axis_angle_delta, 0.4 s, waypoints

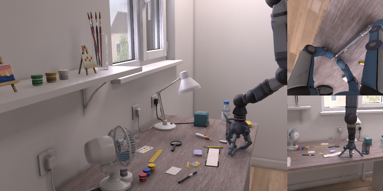R 123 102 5, -2 2 -100, 68 74 0, 17, tips 0 -17 132, 111 0 133, 0 17 132, -114 0 129. Base. Camera -1269 662 599, 98 -5 -20, -6 -100 -3

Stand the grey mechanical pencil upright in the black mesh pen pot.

position: 0.0 0.0 -0.5; gripper: 1.7; thumb: 0.0 0.1 0.0; index: 0.3 0.0 -0.3; middle: 0.0 0.0 0.0; ring: 0.1 0.0 0.1
